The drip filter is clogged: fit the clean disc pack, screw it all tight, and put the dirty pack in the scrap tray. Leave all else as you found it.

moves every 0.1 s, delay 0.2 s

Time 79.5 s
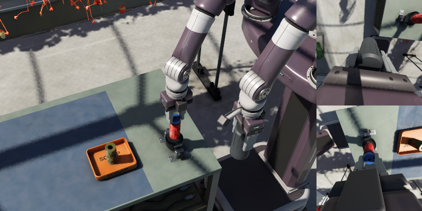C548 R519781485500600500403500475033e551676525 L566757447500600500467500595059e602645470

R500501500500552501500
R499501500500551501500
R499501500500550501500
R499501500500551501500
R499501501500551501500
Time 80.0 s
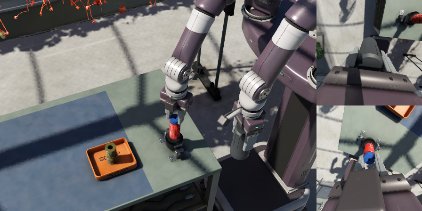C548 R519781485500600500419500558033e551676525 L566757447500600500467500595059e602645470

R499501501500552501500
R499501501501552501500
R499501501501551501500
R499501501501551501500
R500501502500551501500
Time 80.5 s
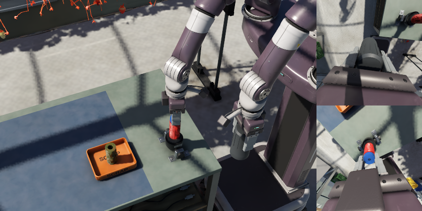C548 R519781485501600500503500600033e550676525 L566757447500600500467500595059e602645470

R500501502500551501500
R500501502501551501500
R500501502501551501500
R500501502500551501500
R500501502500551501500
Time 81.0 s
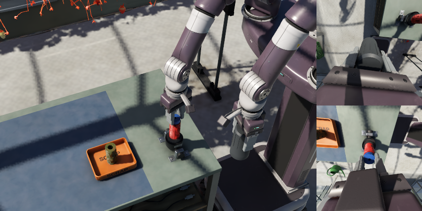C548 R519781485500600500589500546033e551676525 L566757447500600500467500595059e602645470

R501501502500551500500
R501501502500548500500
R501501502501530501500
R501501502501506500511
R501501502500478500500
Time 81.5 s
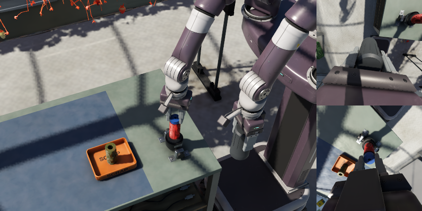C548 R519781485501600499593499463033e551676525 L566757447500600500467500595059e602645470

R500499501500456500500
R500498501500447500500
R501499501500446500500
R501499501499446500500
R500499501499445500500
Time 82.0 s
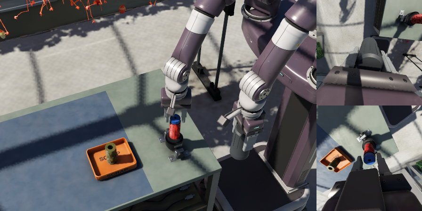C548 R519781485501600500600499508044e551676525 L566757447500600500467500595059e602645470

R500499501500445500500
R501499501500444500500
R501499501500445499500
R500499501500445499500
R500499501500446500500
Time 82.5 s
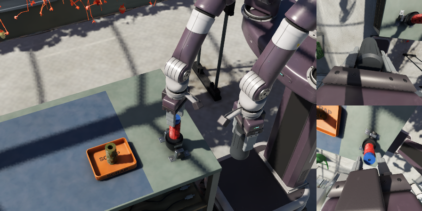C548 R519781485500600500543500590044e551676525 L566757447500600500467500595059e602645470

R501498501500446500500
R501498501500446500500
R500499501500446500500
R500499501500445500500
R501499501500445499500
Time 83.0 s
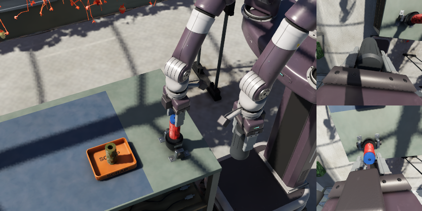C548 R519781485500600500436500577044e551676525 L566757447500600500467500595059e602645470

R501499501500445499500
R501499501500445500500
R500499501499445500500
R501499501500445500500
R501499501500446500500
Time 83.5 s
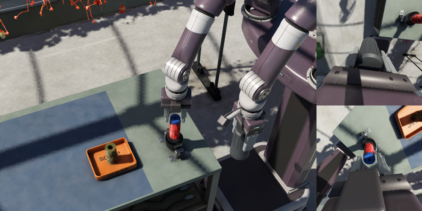C548 R519781485500600500402500483044e551676525 L566757447500600500467500595059e602645470

R501499501500449500500
R500499502500469500500
R500499501500493500475
R501499501500522500500
R501499501500544500500
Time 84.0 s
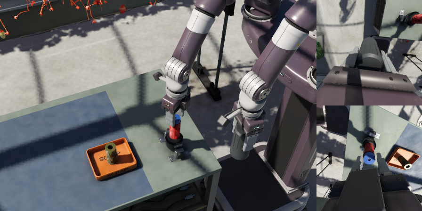C548 R519781485500600500443500418044e551676525 L566757447500600500467500595059e602645470

R500499501500553501500
R500499501500555501500
R500499501500555501500
R500499501500554501500
R500499501500555501500
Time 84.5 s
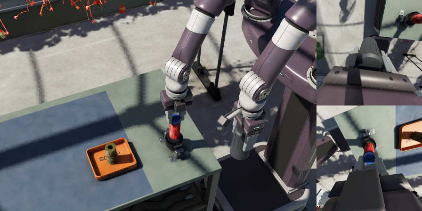C548 R519781485500600501402500479034e551676525 L566757447500600500467500595059e602645470

R500499501500555501500
R500499501500555502500
R500499501501554502500
R500499501501555501500
R500499501501555501500
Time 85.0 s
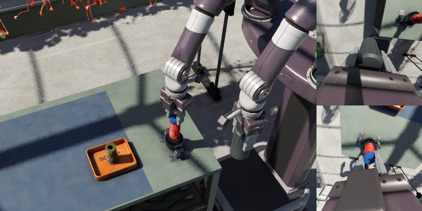C548 R519781485501600500432501574034e551676525 L566757447500600500467500595059e602645470

R500499501501555501500
R500499501501555500500
R500499501500555500500
R500499501501555500500
R500499501501555500500
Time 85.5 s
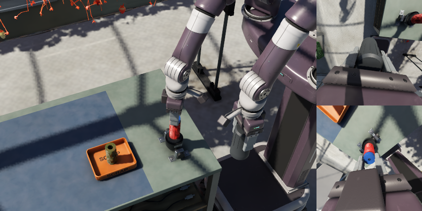C548 R519781485500600500539500592034e551676525 L566757447500600500467500595059e602645470

R500499501501554501500
R500499501500555501500
R500499501500554500500
R500499501500554501500
R500499501500551501500
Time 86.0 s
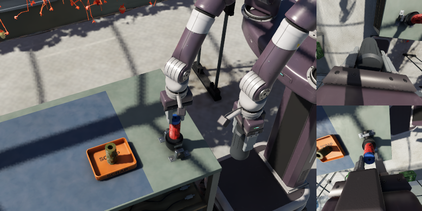C548 R519781485500600500599499512034e551676525 L566757447500600500467500595059e602645470

R500499501500532501500
R500499501500511501500
hold
hold
R500499501500477501511
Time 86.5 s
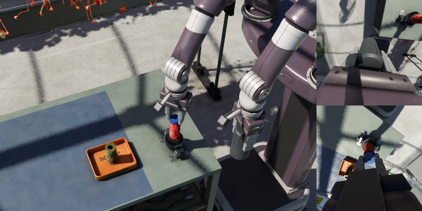C548 R519781485501600500589499454034e550676525 L566757447500600500467500595059e602645470

R500499501500454501500
R501499501500447500500
R501499501500447500500
R501499501500446500500
R501499502500447500500
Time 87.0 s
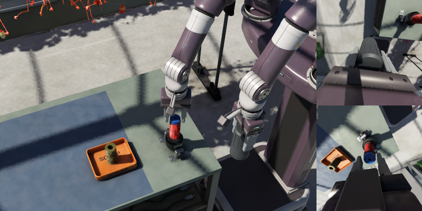C548 R519781485500600500600500506045e551676525 L566757447500600500467500595059e602645470

R501500502500448500500
R500500501500447499500
R501499501500446499500
R501499501499447500500
R501499501500447500500
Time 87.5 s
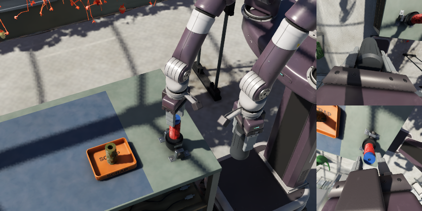C548 R519781485500600501538499593045e551676525 L566757447500600500467500595059e602645470

R500499501500447500500
R500499501500446499500
R501499502500447499500
R501499501500448500500
R501499501500447500500
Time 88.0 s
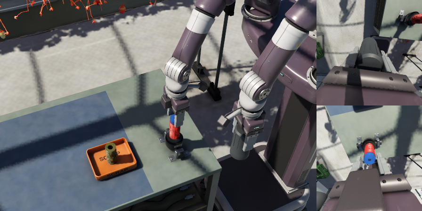C548 R519781485500600500449500586045e551676525 L566757447500600500467500595059e602645470

R501499501500447500500
R500499501500446500500
R500499501500446500500
R501499501500447499500
R501499501500447499500
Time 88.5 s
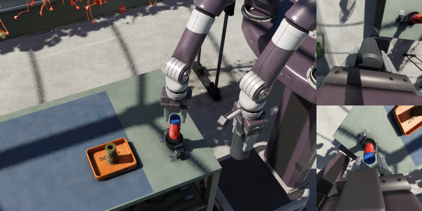C548 R519781485500600500400500492045e551676525 L566757447500600500467500595059e602645470

R500499501499447500500
R500499501499447500500
R501499502500447500500
R501499502500447500500
R501499501500450500500
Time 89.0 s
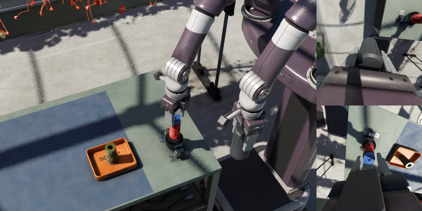C548 R519781485500600500454500411045e551676525 L566757447500600500467500595059e602645470

R501499501500470500500
R501499501500493500475
R500499501499521500500
R500499501499543500500
R500500501500553501500
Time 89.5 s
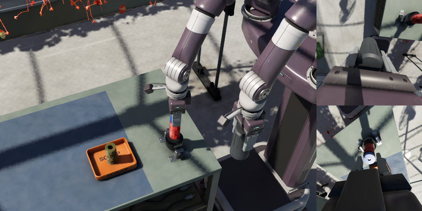C548 R519781485500600500508500400034e551676525 L566757447500600500467500595059e602645470

R500500501500554501500
R500499501500553501500
R500499501500553501500
R500499501500554501500
R500499501499552501500
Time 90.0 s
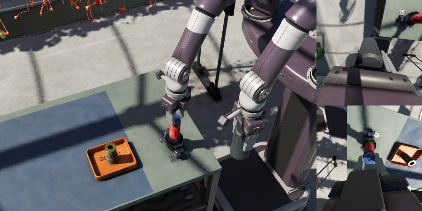C548 R519781485500600500425500433034e551676525 L566757447500600500467500595059e602645470

R500499501500552501500
R500499501500553501500
R500499501500554501500
R500499501500553501500
R500499501500553501500
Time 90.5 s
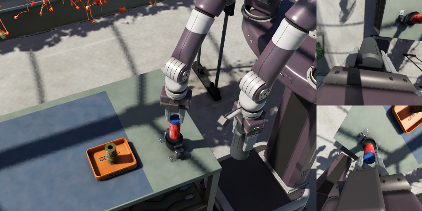C548 R519781485501600500408501538034e551676525 L566757447500600500467500595059e602645470

R500500501501553501500
R500499501501553501500
R500499501501554501500
R500499501501554501500
R500499501501553501500
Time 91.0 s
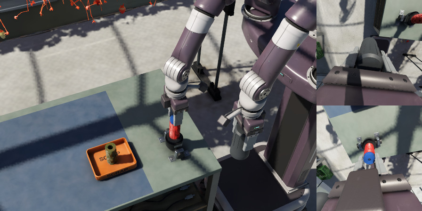C548 R519781485501600499473501596034e550676525 L566757447500600500467500595059e602645470

R500499501501553501500
R500499501501553500500
R500499501501554500500
R500499501501554500500
R500499501500553500500
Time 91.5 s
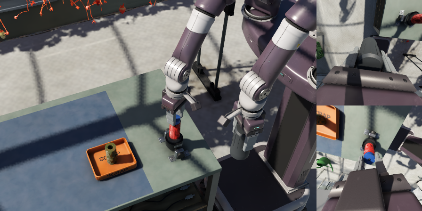C548 R519781485500600500568500573034e551676525 L566757447500600500467500595059e602645470

R500499501500553500500
R500499501500553500500
R500499501500549500500
R500499501500531500500
R500499501500511500500
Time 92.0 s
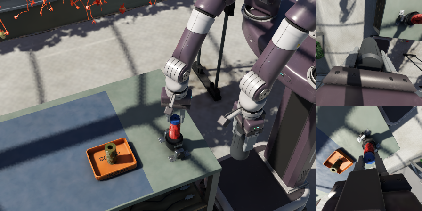C548 R519781485500600500596500472034e551676525 L566757447500600500467500595059e602645470

hold
hold
R500499501500476500511
R500499501500453500500
R500499501500446499500
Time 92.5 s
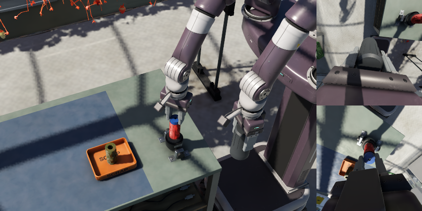C548 R519781485500600500589500454034e551676525 L566757447500600500467500595059e602645470

R501500501500445499500
R501500501500445500500
R502499501500446500500
R501499501500445499500
R501499501500446499500
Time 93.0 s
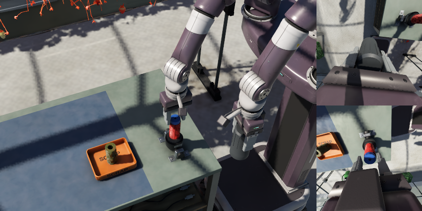C548 R519782485500600500588500547045e551677525 L565757447500600500467500595059e602645470

R501499502499446500500
R501499502499446500500
R500499501500445500500
R500499501501445500500
R501499501500445499500
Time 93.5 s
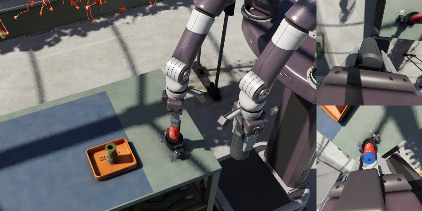C548 R519781485500600500504500600045e551676525 L566757447500600500467500595059e602645470

R501499501500445499500
R500499501500445500500
R501499501500446500500
R501499501500445500500
R501499501500445500500
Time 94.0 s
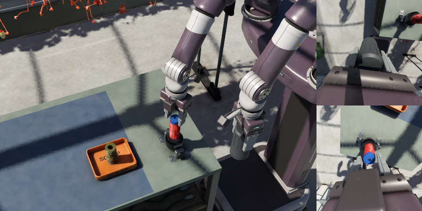C548 R519781485500600500410500545045e551676525 L566757447500600500467500595059e602645470

R500499501500446500500
R500499501500446499500
R501499501500445499500
R501499501499446500500
R501499502499446500500
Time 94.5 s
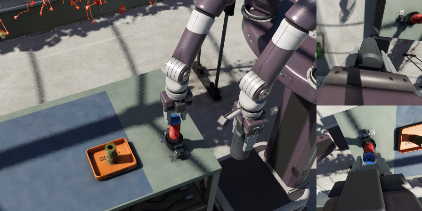C548 R519781485500600500411500454045e551677525 L566757447500600500467500595059e602645470

R501499502500446500500
R501499501500446500500
R500499501500445500500
R500500501500446500500
R501500501500450500500
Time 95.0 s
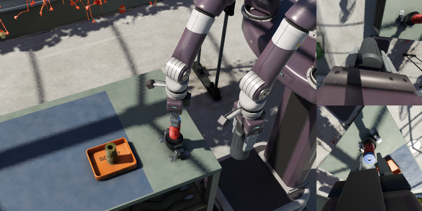C548 R519781485500600500505500400045e551676525 L566757447500600500467500595059e602645470

R501499501499468500500
R501498501499492500475
R500499501500521500500
R500500501500543500500
R501500501500551500500
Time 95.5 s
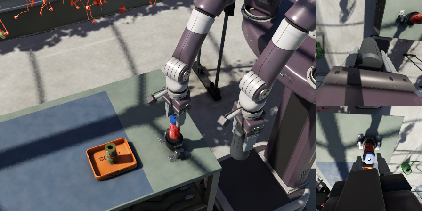C548 R519781485500600500555500416034e551676525 L566757447500600500467500595059e602645470

R501500501500553500500
R501500501500553500500
R501500501500553500500
R500500501500553500500
R500500501500552500500
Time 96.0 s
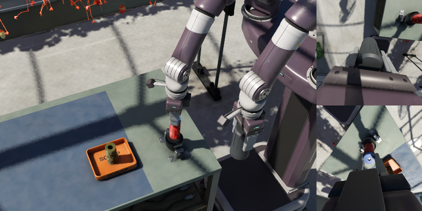C548 R519781485500600500471500404034e551676525 L565757447500600500467500595059e602645470

R500500501501552500500
R500500501501553500500
R500500501500553501500
R500500501500553501500
R500500501500552501500
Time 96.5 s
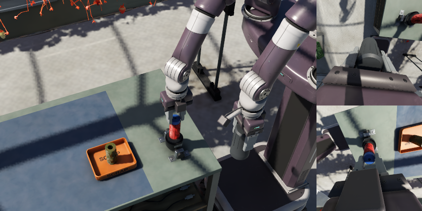C548 R519781485500600500404500472034e551677525 L566757447500600500467500595059e602645470

R500500501500553501500
R500500501500554501500
R500500501500553501500
R500500501501552501500
R500500501501553501500
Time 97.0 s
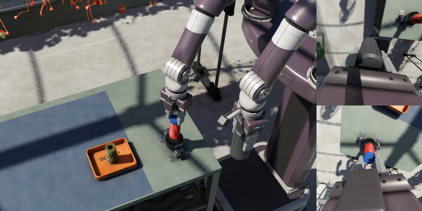C548 R519781485501600500433501574034e551677525 L566757447500600500467500595059e602645470

R500500501501553501500
R500499501501553501500
R500499501501552501500
R500499501500550501500
R501499501499531500500
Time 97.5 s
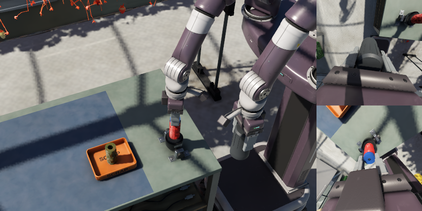C548 R519782485500600500526499597035e551677525 L566757447500600500467500595059e602645470

R501499500500513500500
hold
hold
R501499501499520500500
R501499501499540500500
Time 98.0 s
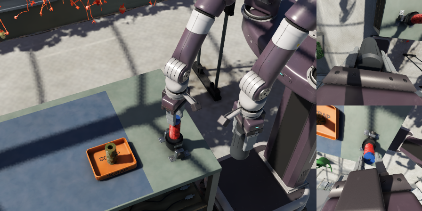C548 R519782485500600501559499580034e551677525 L566757447500600500467500595059e602645470

R500499501500547500500
R500499501500543500500
R500499501500528501500
R500499501500512501500
R501499500500503500500
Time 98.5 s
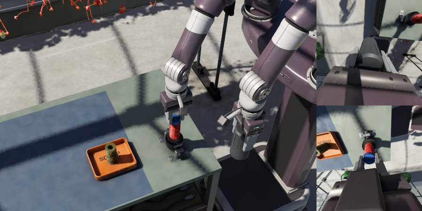C548 R519782485500600500596500528035e551677525 L566757447500600500467500595059e602645470

hold
hold
R500499500500501500530
hold
R501500501
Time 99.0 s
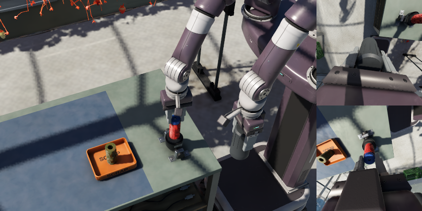C548 R519781485500600500597500523046e551677525 L566757447500600500467500595059e602645470

hold
hold
hold
R501480503
R500464507500501500530
R500468524500504500500
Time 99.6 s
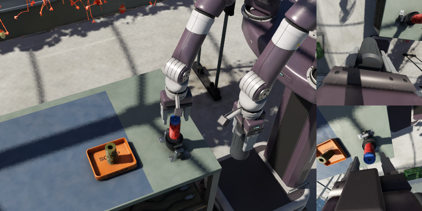C548 R519781485500600500597500522064e551674526 L566757447500600500467500595059e602645470

R499479541500507500500 L499499504500501500500
R499488551500509500500 L487499513500506500500
R499495553500510499500 L474500523499511500500
R498498554501511499500 L465501530500513500500
R498498554501512500500 L461502533500515500500
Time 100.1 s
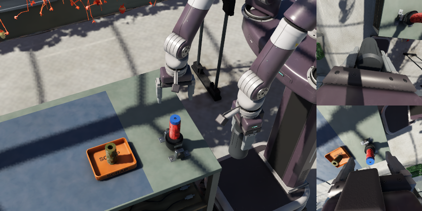C548 R518768503500600499599500511094e553661539 L562757451500600500473500596059e598646472

R499497554501513500500 L461502534500515501500
R500497555501514500500 L461501535501514501500
R500497554501515500500 L462501534501512501500
R499498552501515500500 L461501534501512501500
R499498545501514500500 L460502534501511501500
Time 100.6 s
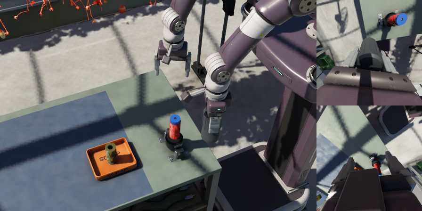C548 R516767529500600499599500489094e552655552 L542758467501600500497500600059e588651479

R500498535501511500500 L461502533500510501500
R500499520501506500500 L468502528500508501500
L476501521501506501500
R502499500 L487500511
L497499503500501501500
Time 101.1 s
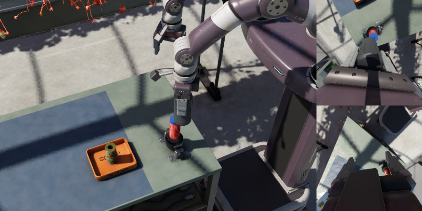C548 R515767550500600499595500468094e552652563 L520760485501600500517500598059e574661488

hold
hold
hold
hold
L501499499
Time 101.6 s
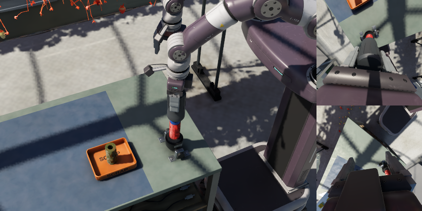C548 R515767550500600500595500468094e552652563 L518760487500600500519500598059e574662489

R501499499 L502499498
hold
hold
hold
L501511501
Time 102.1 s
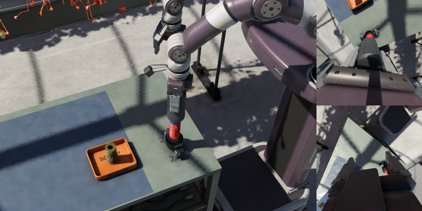C548 R515767550500600500595500468094e552652563 L518760487500600500519500598059e574662489

L501524501
L501532500
L501534500
L501536500
L501535500
